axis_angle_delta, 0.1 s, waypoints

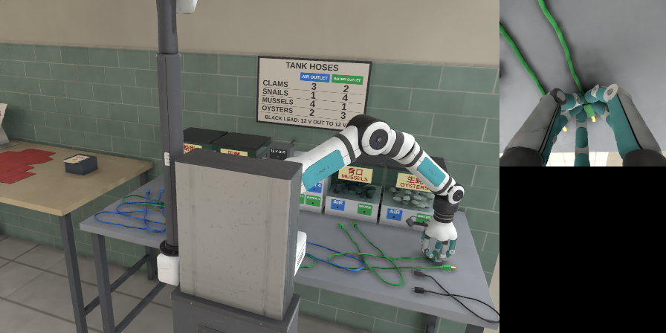R 502 -492 12, 1 0 -100, 60 -80 1, 12, tips 0 -9 144, 17 -4 143, 16 12 144, -9 9 144, -8 -2 143. Base. Camera -824 -307 751, 88 34 -34, 37 -93 2

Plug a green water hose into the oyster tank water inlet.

position: 0.0 0.1 -0.1; rotation: 0.20 0.93 0.32 0.5; gripper: 0.3; thumb: 0.0 -0.5 -0.1; index: -0.3 -0.1 -0.2; middle: -0.5 -0.1 -0.2; ring: 0.2 0.0 -0.3; little: -0.2 -0.1 -0.1
base: 0.0 0.0 0.0
